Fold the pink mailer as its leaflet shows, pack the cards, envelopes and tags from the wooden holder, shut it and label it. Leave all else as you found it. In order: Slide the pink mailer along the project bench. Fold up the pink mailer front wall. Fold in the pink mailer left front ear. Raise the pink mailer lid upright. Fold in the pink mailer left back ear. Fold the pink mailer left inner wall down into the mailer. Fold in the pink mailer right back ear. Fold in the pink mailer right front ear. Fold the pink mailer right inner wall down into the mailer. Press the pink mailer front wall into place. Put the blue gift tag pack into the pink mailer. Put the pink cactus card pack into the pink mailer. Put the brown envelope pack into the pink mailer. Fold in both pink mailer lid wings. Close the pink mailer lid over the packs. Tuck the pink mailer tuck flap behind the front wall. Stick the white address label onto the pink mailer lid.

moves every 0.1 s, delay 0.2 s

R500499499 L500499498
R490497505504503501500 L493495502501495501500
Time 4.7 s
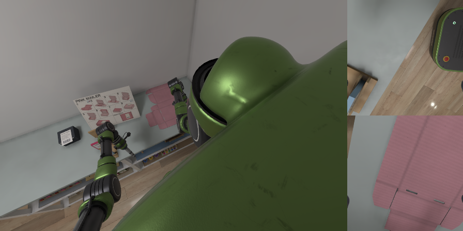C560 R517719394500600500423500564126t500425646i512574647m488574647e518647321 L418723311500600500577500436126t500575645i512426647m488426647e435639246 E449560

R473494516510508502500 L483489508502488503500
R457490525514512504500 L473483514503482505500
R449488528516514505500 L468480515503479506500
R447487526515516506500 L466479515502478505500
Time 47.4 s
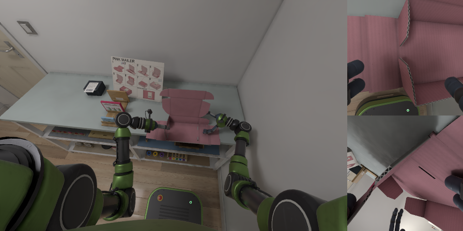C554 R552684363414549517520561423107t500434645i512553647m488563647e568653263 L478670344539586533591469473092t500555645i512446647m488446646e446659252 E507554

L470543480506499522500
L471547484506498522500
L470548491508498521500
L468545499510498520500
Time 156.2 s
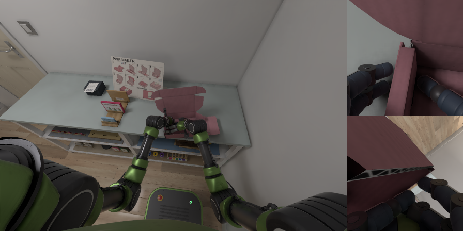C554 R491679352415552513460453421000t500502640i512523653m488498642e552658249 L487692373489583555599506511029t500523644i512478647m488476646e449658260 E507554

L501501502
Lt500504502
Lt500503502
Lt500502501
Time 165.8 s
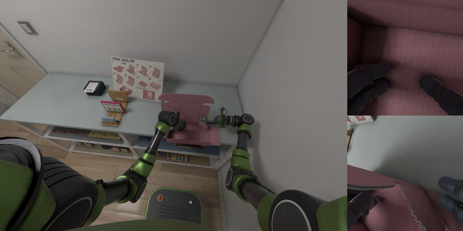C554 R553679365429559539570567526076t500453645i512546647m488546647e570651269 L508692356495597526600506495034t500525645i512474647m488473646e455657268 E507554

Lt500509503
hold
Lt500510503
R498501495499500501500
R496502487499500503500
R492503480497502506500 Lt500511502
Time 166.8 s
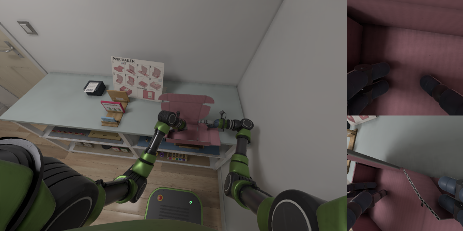C554 R550679358427555540566573520076t500453645i512546647m488546647e568653263 L507692356496597526600506495035t500526645i512474647m488474647e455657267 E507554

R469502492489513514500 Lt500512503m500499501
R467503495488512514500
R467503499487512515500 Lt500513503
R470503506487512514500
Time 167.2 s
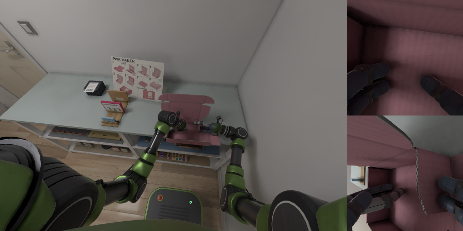C554 R540680354425548545554584501076t500453645i512546647m488547647e562657251 L508692356496597526600506495035t500526645i512474647m488475647e455657268 E507554

R475501516487513514500 Lm500498501
R482500523488512512500
R488500525489511510500 Lt500514503
Ri500499500
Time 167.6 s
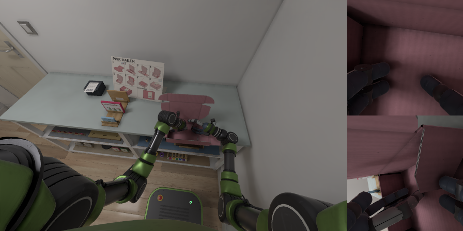C554 R531680356424543548541590484077t500453645i512547647m488547647e558658245 L508692356496597526600506495035t500526645i512474647m488475647e455657268 E507554

R499500502499501501500 Lm500497501
R505501488506495496500
R510501479510491492500 Lt500515503
R517501478512489489500
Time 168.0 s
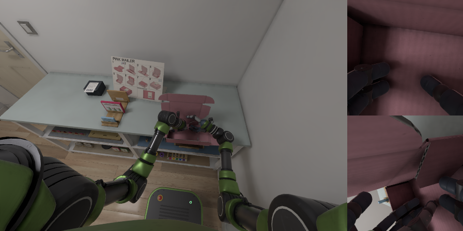C554 R529680361425541551532591473077t500453645i512547647m488547647e558658246 L508692356496597526600506495035t500526645i512474647m488475646e455657267 E507554

R524500484513488487500 Lm500496501
R530499492513487486500
R533498500513487486500 Lt500516503
R533495500510488487500
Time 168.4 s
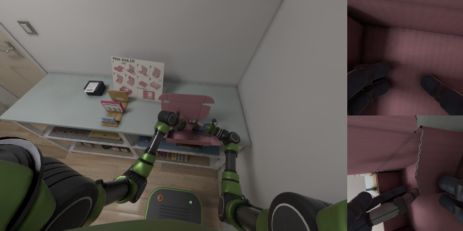C554 R533680355424544548544589488077t500453645i512546647m488547647e559658245 L508692356496597526600505495035t500526645i512474647m488475646e455657268 E507554

R531490494507490489500
R527483481502493491500 Lm500495501
R521475467497496493500 Lt500517503
R515472455493499495500
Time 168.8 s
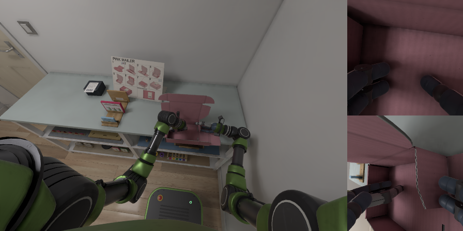C554 R546678353425550543558581508076t500453645i512546647m488547647e563657252 L507692356496597526600505495035t500526645i512474647m488475646e455657267 E507554

R508472448491501497500
R502481445490501498500
R496492444491500500500 Lt500518503m500495502
R494508449492498503500
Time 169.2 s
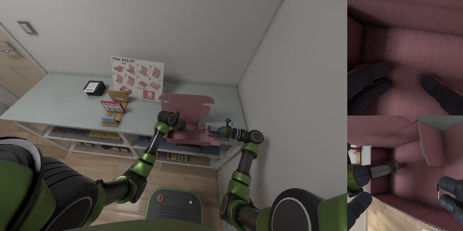C554 R550669337428558538563577502076t500453645i512546647m488547647e560658244 L507692356496597526600505495035t500526645i512474647m488474646e455657267 E507554

R493525459494495507500 Lm500494502
R496534478496494509500 Lt500518503
R499533498499494508500 Lt500518503
R501525516501496506500
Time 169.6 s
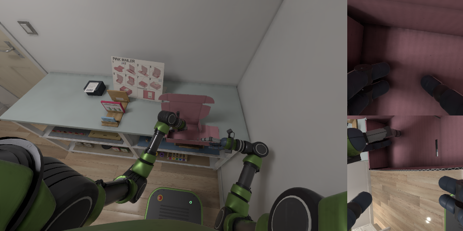C554 R548672320425558531560580497076t500453645i512546647m488547647e553659232 L508692356496597526600505495035t500527645i512474647m488475646e455657268 E507554

R502514529504500503500 Lt500519503
R497507535506503503500 Lm500493502
R491502537509505503500 Lm500493501
R484501534512505504500i500501500
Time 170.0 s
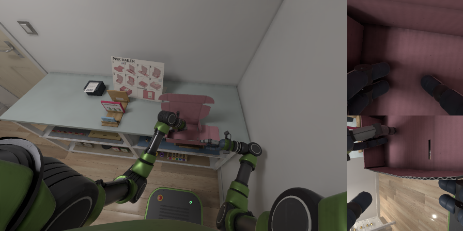C554 R548680325420552530554584501076t500453645i512546647m488547647e556659236 L507692356496597526600505495035t500527645i512474647m488475647e455657267 E507554

R481499531515504505500 Lm500493501
R479498524517502506500
R477498515518499507500 Lt500520502
R474500504515494508500
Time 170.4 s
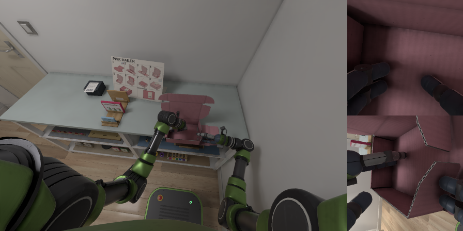C554 R543679337419542541550586511077t500453645i512547646m488547647e558659240 L507692356496597526600505495037t500527645i512474647m488472647e455657267 E507554

R472501496511488508500m500499500 Lm500496501
R472501491506484507500
R475501488501483504500m500498500 Lt500520503
R481501489499487501500
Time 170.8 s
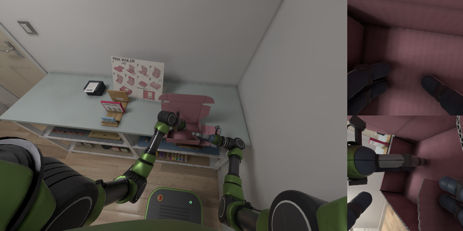C554 R535679338414529542543586527077t500453645i512547646m488547647e559658243 L507692356496597526600505495037t500527645i512474647m488472647e455657267 E507554

R489501493498492500500 Lm500497502
hold
hold
Lm500497501
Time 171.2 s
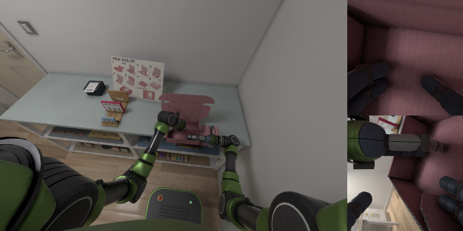C554 R528679334408526528535587535077t500453645i512547646m488547647e559658246 L507692356496597526600505495037t500527645i512474647m488472647e455657267 E507554

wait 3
R501501501
hold
hold
R511499507501507499500t500509500i500491500m500492500
R522498512500514498500t500512500i500488500m500488500 Lm500498501
R531496513497517496500t500512500i500488500m500488500
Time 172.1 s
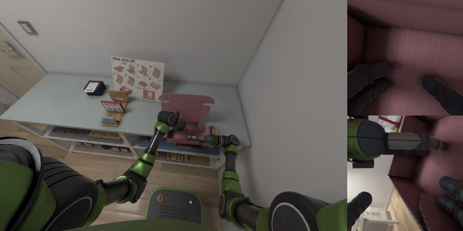C554 R528679334407526526535587534076t500453645i512547646m488546647e560658247 L507692356496597526600505495037t500528646i512474647m488473647e455657267 E507554

R534495510493516494500t500508499m500493499
R534494506490513491500t500521495i500484497m500484497
R531494502490510489500t500531489i500475493m500475493
R525494500493508486500t500496502i500502501m500502501 Lm500498500
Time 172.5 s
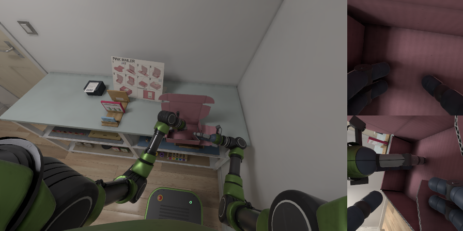C554 R537678338414531540543586526052t500465645i512535647m488535647e559658243 L507692356496597526600505495037t500528646i512474647m488473647e455657267 E507554

R519495498497506483500
R514496497500505480500t500480505
R511497496502505479500t500492501m500506501
R509498495503505479500i500502500 Lm500499501
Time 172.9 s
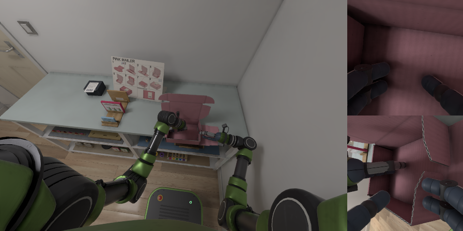C554 R547676338427550546561578512042t500471645i512530647m488530646e558659239 L507692356496597526600505495037t500528646i512474647m488473647e455657267 E507554

R509499494503505479500
R509501493502505479500
R509503492502505479500
R509504491502505479500 Lt500519502m500499500
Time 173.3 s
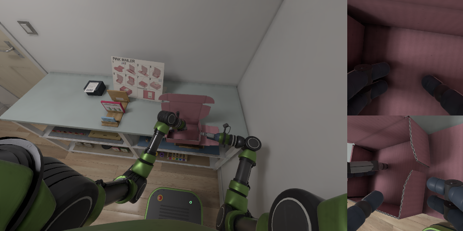C554 R550675336444565552579560510049t500466645i512533647m488533647e555659234 L507692356496597526600505495037t500528646i512474647m488473647e455657267 E507554

R509506490502506478500
R509508488502506478500
R509510487502507479500 Lm500500501
R509513486501507479500
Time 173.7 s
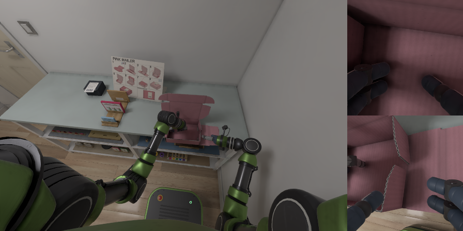C554 R554677332467576556593537505049t500466645i512533647m488533647e552658228 L507692356496597526600505495037t500528645i512474647m488473646e455657267 E507554

R509516485501507480500
R510519484501507479500
R512523482501508479500 Lt500518503
R514527481501508479500
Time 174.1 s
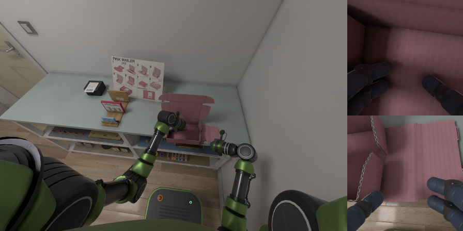C554 R557682327491580559599513497049t500466645i512533647m488533647e548657218 L507692356496597526600505495037t500528645i512474647m488473647e455657268 E507554

R517531482501507479500
R523534488502506480500
R530535495504504480500 Lm500501500
R537530509509501482500
